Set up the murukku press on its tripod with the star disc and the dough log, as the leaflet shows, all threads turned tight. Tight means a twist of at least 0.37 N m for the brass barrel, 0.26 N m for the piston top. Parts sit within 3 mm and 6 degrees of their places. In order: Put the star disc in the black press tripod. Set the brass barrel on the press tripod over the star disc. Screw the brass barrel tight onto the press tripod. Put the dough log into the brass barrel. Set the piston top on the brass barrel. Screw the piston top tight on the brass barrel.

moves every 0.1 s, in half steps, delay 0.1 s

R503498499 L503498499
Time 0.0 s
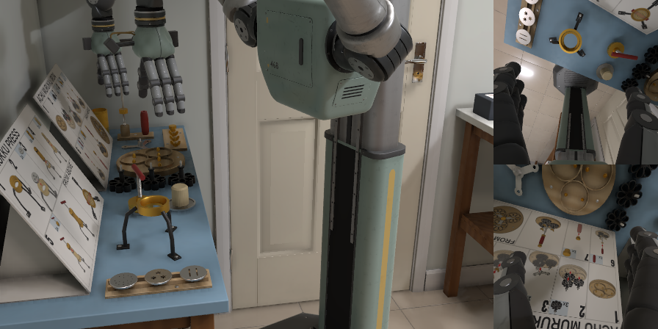C521 R405595640501600501551500414126t500425645i523574647m500574647r477574647e453503694 L454577536500600500449500586126t500576645i523426647m500426647r477426647e522493505

L504510488t500496500i500504500m500504500r500504500
L505530473500502500500t500493500i500507500m500507500r500507500
L507556454500506500500t500490500i500510500m500510500r500510500
L508576436500510500500t500489500i500510500m500510500r500510500
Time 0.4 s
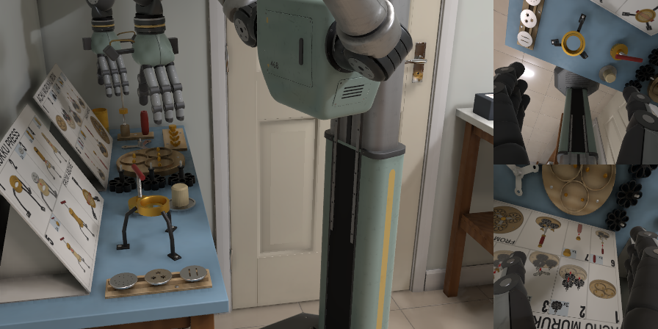C521 R405595641501600501551500414126t500425645i523574647m500574647r477574647e453503694 L454582532500600500450500587121t500571645i523432647m500432647r477432647e522494503

L509588425500514500500t500491500i500511500m500511500r500511500
L509594421499516502500t500492500i500511500m500511500r500511500
L510596419499518502500t500494500i500504500m500504500r500504500
L509594421497518501500t500494500i500504500m500504500r500504500
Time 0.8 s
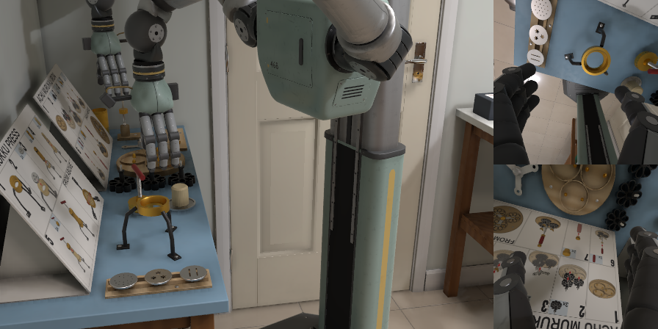C521 R405595640501600501551500414126t500425645i523574647m500574647r477574647e453503694 L455602516501600500460501591098t500560646i523445647m500445647r477445647e522503493

L507596420497518501500t500499500i500501500m500501500r500501500e493564458
L507596420499518502500t500496501i500506500m500506500r500506500e498582449
L507592424499518502500t500502499i500501500m500501500r500501500e503590449
L508586431497516501500t500498499i500501500m500501500r500501500e499578463
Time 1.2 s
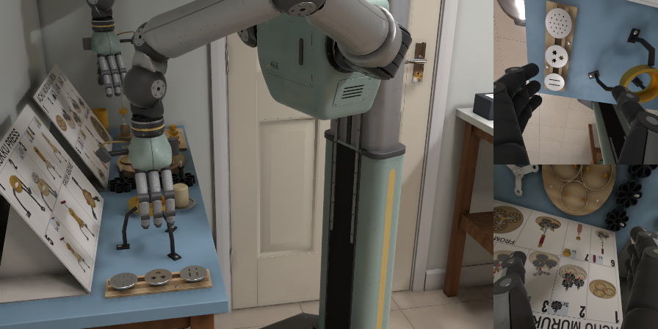C521 R405596640501600500551500414126t500425645i523574647m500574647r477574647e453503694 L456624498501600499473501596091t500557646i523448647m500448647r477448647e521518483

L508572447497514501500t500496500i500502500m500502500r500502500
L505556466499510502500t500485500i500508500m500508500r500508500
L502534483t500499500i500499500m500499500r500499500
L503512495t500501499
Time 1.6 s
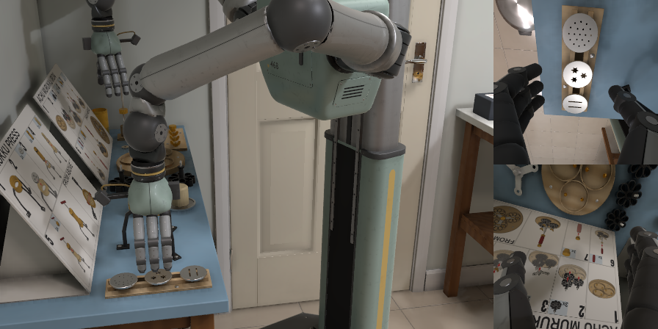C521 R405595640501600501551500414126t500425645i523574647m500574647r477574647e453503694 L458639488501600498482502598080t500550646i523452647m500452647r477452647e521530477

Li500496500m500496500r500496500
hold
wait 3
L504498500
hold
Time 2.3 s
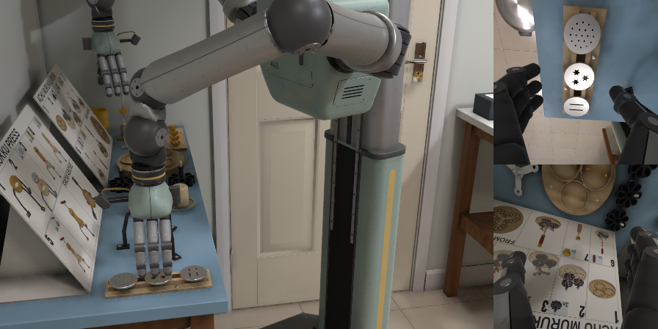C521 R405595640501600501551500414126t500425645i523574647m500574647r477574647e453503694 L458639488500600498482502598087t500554645i523448647m500448647r477448647e522531477

hold
Lt500498501
L504508500t500493501i500503500m500503500r500503500
L506520501t500493500i500504500m500504500r500504500
L506526501t500496500e493528496
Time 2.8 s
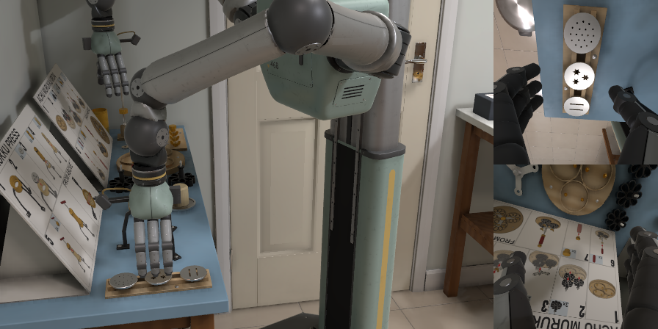C521 R405595640501600501551500414126t500425645i523574647m500574647r477574647e453503694 L458640488500600498482502598085t500552645i523449647m500449647r477449647e522531477

L506526501i500504500m500504500r500504500e498536492
L506526501500500500500i500504500m500504500r500504500e497534494
L504524500t500499500i500504500m500504500r500504500e494522499
L503522499t500498500i500504500m500504500r500504500
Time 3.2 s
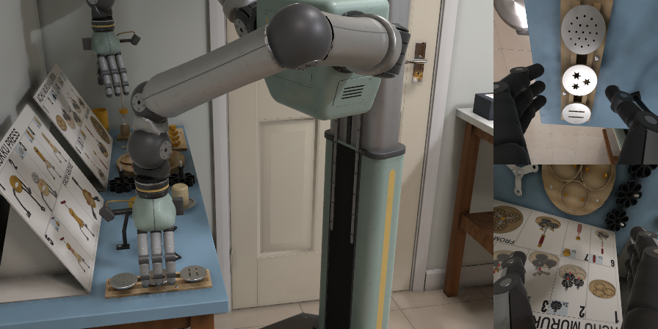C521 R405595640501600501551500414126t500425645i523574647m500574647r477574647e453503694 L459646488501600498482502598077t500548645i523454647m500454647r477454647e521538475

L502520501t500497500i500505500m500505500r500505500
L502514501t500497500
L502508501t500497500i500505500m500505500r500505500
Lt500497500i500505500m500505500r500505500
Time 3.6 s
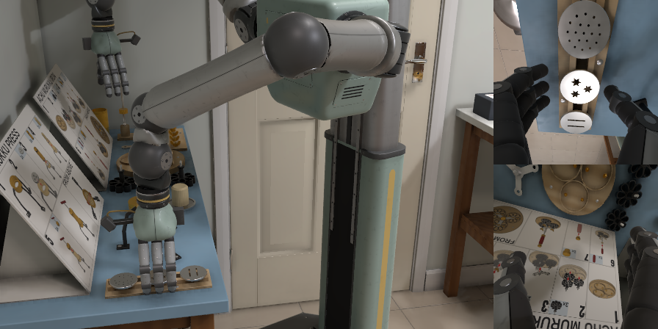C521 R405595640501600501551500414126t500425645i523574647m500574647r477574647e453503694 L459651488501600498482502598070t500546645i523458647m500458647r477458647e520540475

L503500499t500496500i500505500m500505500r500505500
Lt500496500i500505500m500505500r500505500
Lt500495500i500505500m500505500r500505500
Lt500495500i500505500m500505500r500505500
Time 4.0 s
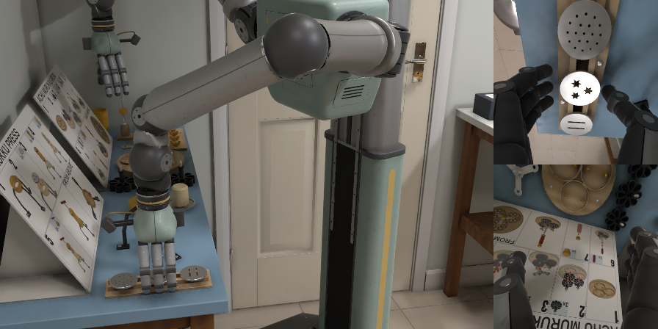C521 R405595640501600501551500414126t500425645i523574647m500574647r477574647e453503694 L459651488501600498482502598061t500543645i523464647m500464647r477464647e520541475

Lt500495500i500505500m500505500r500505500
Lt500495500i500506500m500506500r500506500
Lt500495500i500506500m500506500r500506500
Lt500498500i500506500m500502500r500506500
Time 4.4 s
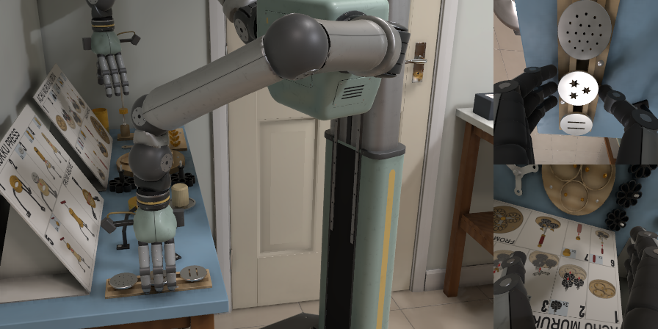C521 R405595640501600501551500414126t500425645i523574647m500574647r477574647e453503694 L459651488501600498482502598051t500538645i523469647m500469647r477469647e520541475

Lt500500499i500506500r500506500
Li500506499m500501499r500506499
Li500506500r500506500
Li500506500r500506500
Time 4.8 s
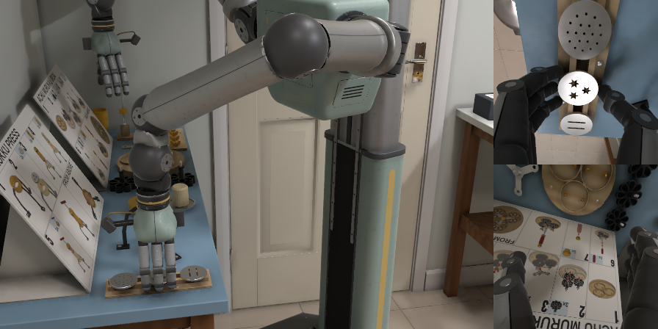C521 R405595640501600501551500414126t500425645i523574647m500574647r477574647e453503694 L459651488501600498482502598050t500538645i523477647m500470647r477477647e520541475

Li500505500r500505500
Li500501500r500506500
Lt500500501r500503499
Lt500496500i500503499m500501500r500501499
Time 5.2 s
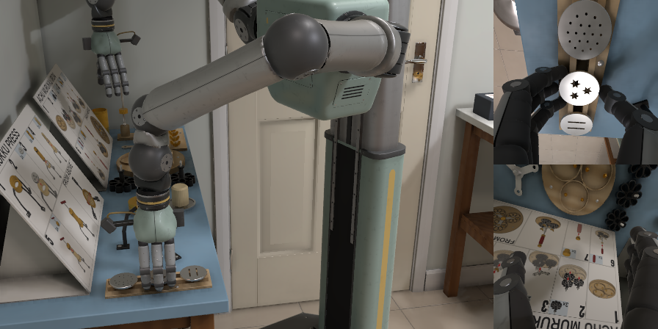C521 R405595640501600501551500414126t500425645i523574647m500574647r477574647e453503694 L459651488501600498482502598050t500539645i523481647m500471646r477482647e520541475

Lt500494500i500504499m500502500
Lt500494499i500503499
Lr500502499
L502494501i500503499
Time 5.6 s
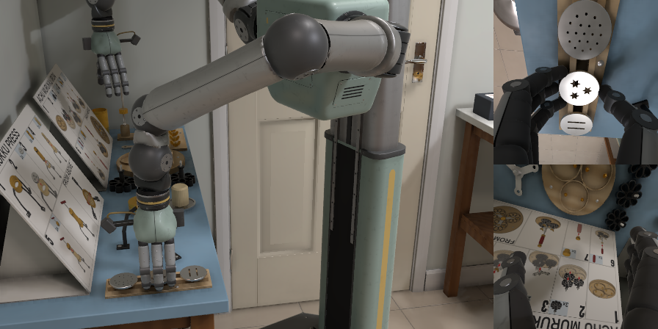C521 R405595640501600501551500414126t500425645i523574647m500574647r477574647e453503694 L459651488501600498482502598049t500538645i523481647m500471647r477482647e520541475

L498478504
L490456506
L464442517
L440434531
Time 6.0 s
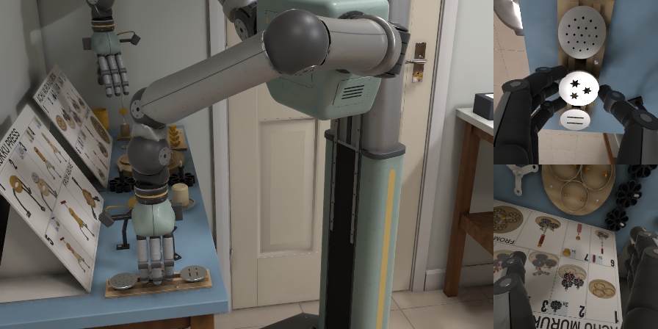C521 R405595640501600501551500414126t500425645i523574647m500574647r477574647e453503694 L458647488500600498482502598049t500538645i523481647m500471647r477482646e520538476

L431434547
L436434563
L461432581
L489430592
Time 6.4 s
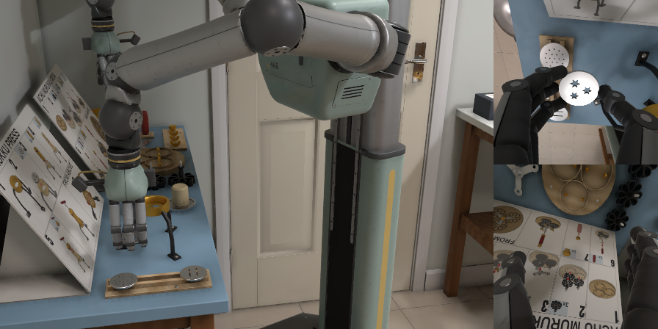C521 R404595640501600501551500414126t500425645i523574647m500574647r477574647e453503694 L443633498500600498482502598049t500537645i523481647m500471647r477482646e510532485

L520436593
L541446588e504446522
L547468573e506454519
L544488558
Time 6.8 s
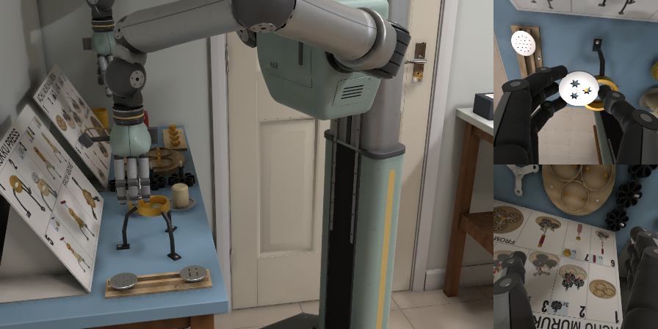C521 R405595640501600501551500414126t500425645i523574647m500574647r477574647e453503694 L445619518500600497482503598049t500538645i523481647m500471647r477482646e509523491

L528514536501500498500
L514526517
L508522507
hold
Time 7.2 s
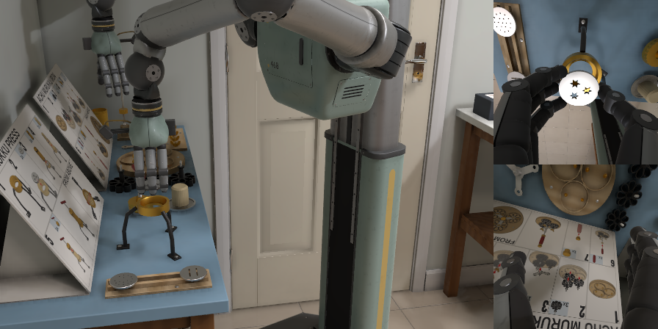C521 R405595640501600501551500414126t500425645i523574647m500574647r477574647e453503694 L451621527501600497482503598049t500538645i523481647m500471647r477482646e509521492

hold
hold
hold
L500506500
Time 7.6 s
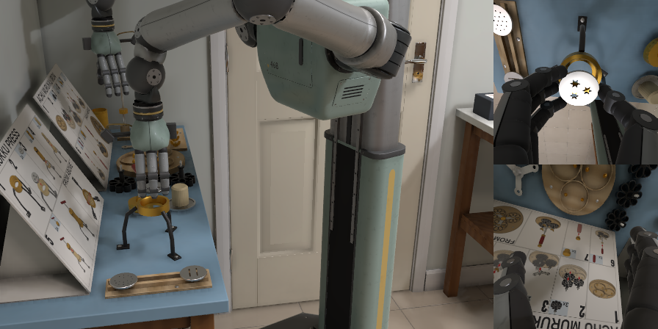C521 R405595640501600501551500414126t500425645i523574647m500574647r477574647e453503694 L451622527501600497482503598049t500538645i523481647m500471647r477482646e508522492

L498516499
L500520500500502500500
L500518500
L502512501
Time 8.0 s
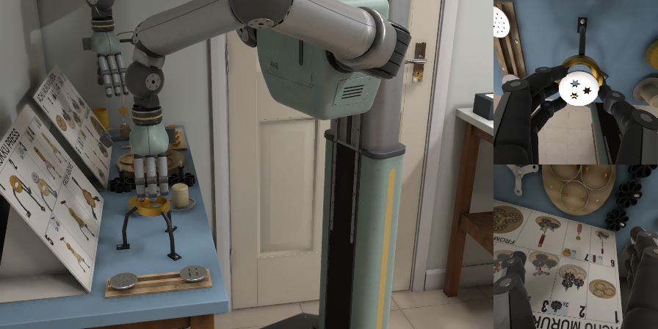C521 R405595640501600501551500414126t500425645i523574647m500574647r477574647e453503694 L451625527501600497482503598049t500538645i523481647m500471647r477482646e507524492

L502508501
hold
L503500499
hold
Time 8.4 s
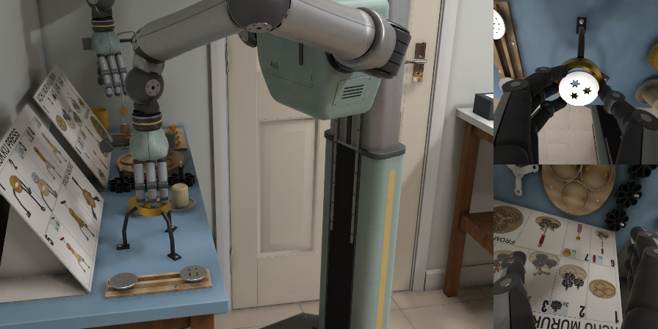C521 R405595640501600501551500414126t500425645i523574647m500574647r477574647e453503694 L451627528501600497483503598049t500538645i523481647m500471647r477482646e506525492

Lm500503499r500501500
Lt500497499i500502499m500502499
Lt500499500i500501500m500501500
L503498499500498500500t500501500i500499500m500499500r500500499
Lr500499500
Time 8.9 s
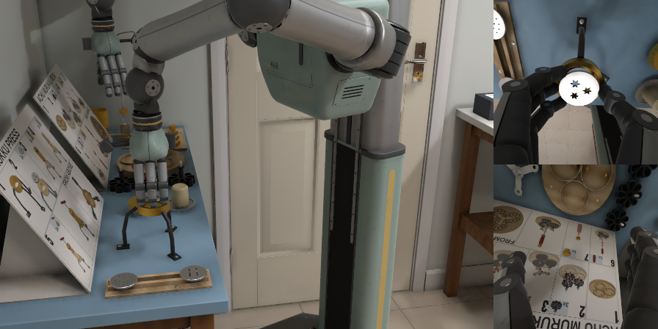C521 R405595640501600501551500414126t500425645i523574647m500574647r477574647e453503694 L451627527501600497483503598049t500538645i523481647m500471646r477482647e507525492

L503498499500498500500t500501500i500499500m500498500
Lt500501500i500499500r500498500
Lt500503500i500497500m500496500r500497500
Lt500505500i500492500m500495500r500491500
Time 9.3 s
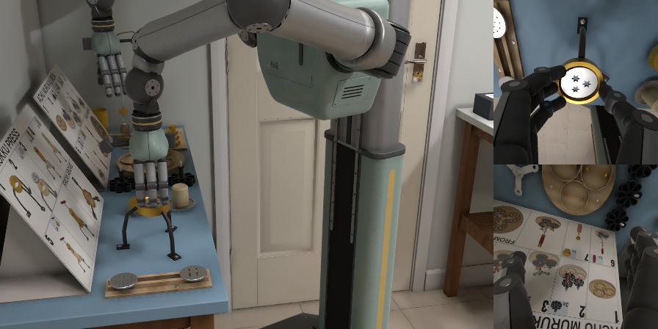C521 R405595640501600501551500414126t500425645i523574647m500574647r477574647e453503694 L451627527501600497481503598052t500539645i523479647m500470646r477481646e506525492

Lt500504500i500489499m500495500r500488500
Lt500501500i500488499r500487500
R503498504t500501500i500499500m500499500r500499500 L503496499i500491500m500499500
R502500522t500505500i500495500m500495500r500495500 L504484502502500501500t500503500i500491500m500496500r500491500
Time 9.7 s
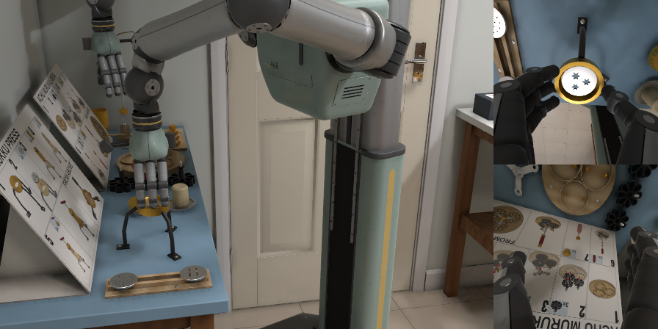C521 R405595640501600501551500414126t500425645i523574647m500574647r477574647e453503694 L451627527501600497481503598060t500543645i523469646m500465646r477470646e506525492

R501504544500504500500t500508500i500492500m500492500r500492500e515500519 L503468504502502501500t500506500i500491500m500493500r500491500
R498506574500518500500t500510500i500490500m500490500r500490500e527502530 L501454507502504501500t500509500i500489500m500490500r500489500
R495508597500532500500t500510500i500490500m500490500r500490500e535502537 L499448511504506502500t500511500i500489500m500489500r500488500
R493510610499546502500t500508500i500489500m500489500r500489500e537508541 L499454511t500511500i500489500m500489500r500489500
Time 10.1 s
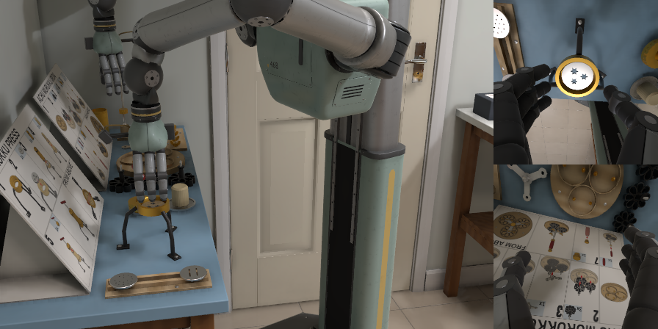C521 R404597650501600500545500411115t500432646i523565647m500565647r477565647e457504699 L450621528500600499483501598070t500547645i523459647m500459646r477459647e508522492

R493510614502558501500t500507499i500490499m500490499r500490499e537504536 L501464507502504501500t500507500i500493500
R493512614502564501500t500506499i500496499m500496499r500496499e532504529 L503482504t500503500
R493510614502566501500t500506500i500496500m500496500r500496500e528510531 Lt500499500
R494510615500564500500t500500501e521520532 Lt500498500
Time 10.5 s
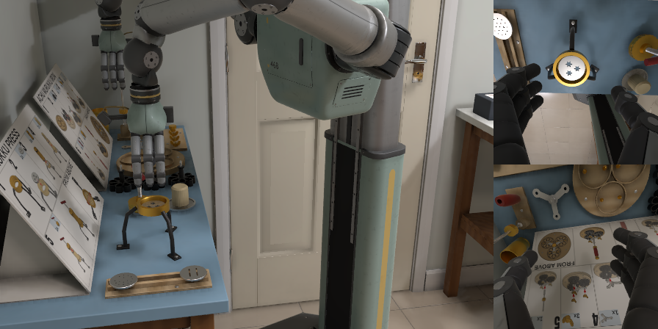C521 R402599675501600500506500400095t500441645i523554646m500554646r477554646e466505708 L450614530500600500485500599090t500556645i523449647m500449647r477449647e510518493

R495512613500564500500t500510502i500491501m500491501r500491501
R494514615502566501500t500500499i500499500m500499500r500499500e512514516
R491512609503564499500t500503499e504502502
R483516593503564499500e487512500
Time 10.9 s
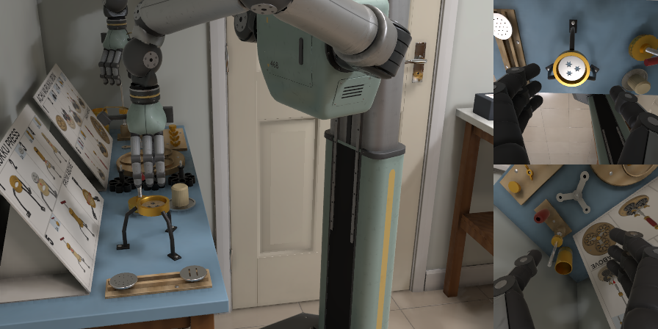C521 R400603700500600499458499409084t500447646i523549647m500549647r477549647e471509715 L450614530500600500485500599088t500554645i523448647m500448647r477448647e510518493

R470528572502564501500e469532503
R448546549500564500500e443552496
R429560530500562500500i500501500m500501500r500501500
R430560512502556501500
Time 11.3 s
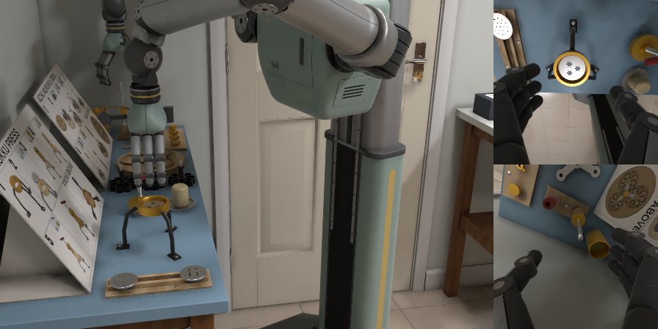C521 R393609717500600499420500440087t500446645i523551647m500551647r477551647e465515715 L450614530500600500485500599088t500554645i523448647m500448647r477448647e510518493

R439552499502548501500
R449542493501540503500
R457534491501528503500
R470524493499516502500
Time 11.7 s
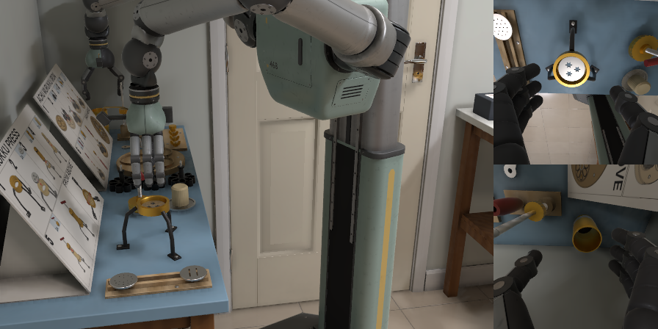C521 R378621718501600500403501474088t500447645i523552647m500552647r477552647e450526709 L449614530500600500485500599088t500554645i523448647m500448647r477448647e510518493

R488510496499506502500
hold
hold
hold
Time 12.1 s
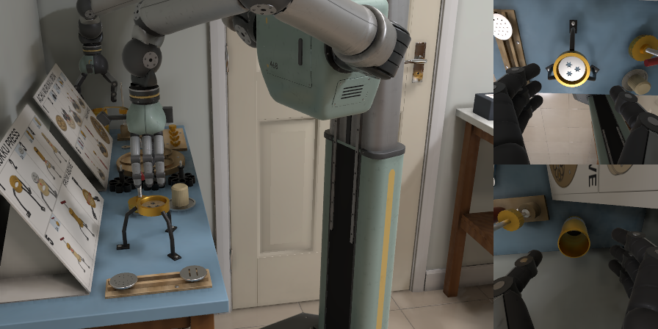C521 R374625718500600500402500481088t500447645i523552647m500552647r477552647e446529706 L449614530500600500485500599088t500554645i523448647m500448647r477448647e510518493

R504498497
hold
L501500498
hold
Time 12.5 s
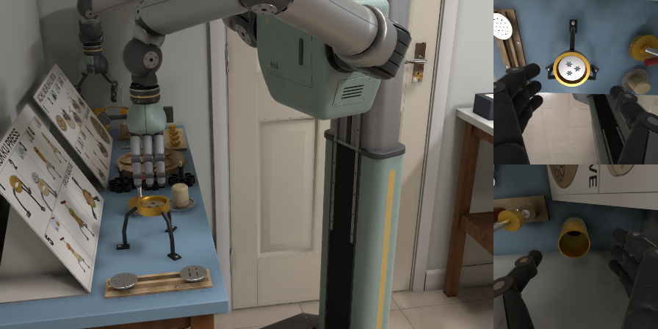C521 R374625717500600500402500481088t500447645i523552647m500552647r477552647e446529706 L450614530500600500485500599088t500554645i523448647m500448647r477448647e510518493

R504496500
hold
hold
R504510502t500502500i500499500m500499500r500499500
R505522503t500505500i500495500m500495500r500495500
